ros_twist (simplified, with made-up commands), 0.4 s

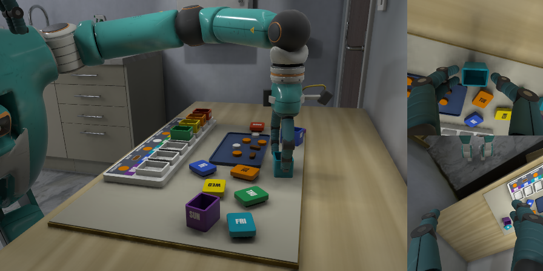R 371 -36 307, 0 0 -100, 0 100 0, 126, tips 0 -75 146, 12 74 147, -12 74 147. L 611 395 46, 1 0 -100, 61 -79 1, 57, tips 0 38 145, 12 -37 147, -12 -37 147. Base. Camera 923 -162 310, -65 69 -33, 73 68 -3

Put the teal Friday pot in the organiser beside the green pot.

right_twist: {linear: {x: 0.000, y: 0.000, z: 0.000}, angular: {x: 0.00, y: 0.00, z: 0.00}}
right_gripper: {position: 0.126}
right_thumb: {thumb_x: 0.000, thumb_y: 0.000, thumb_z: 0.000}
right_index: {index_x: 0.000, index_y: 0.000, index_z: 0.000}
right_middle: {middle_x: 0.000, middle_y: 0.000, middle_z: 0.000}
left_twist: {linear: {x: 0.000, y: 0.000, z: -0.001}, angular: {x: 0.00, y: 0.00, z: 0.00}}
left_gripper: {position: 0.047}
left_thumb: {thumb_x: 0.000, thumb_y: -0.012, thumb_z: 0.000}
left_index: {index_x: 0.000, index_y: 0.013, index_z: 0.000}
left_middle: {middle_x: 0.000, middle_y: 0.013, middle_z: 0.000}
cmd_vel: {linear: {x: 0.000, y: 0.000}, angular: {z: 0.000}}
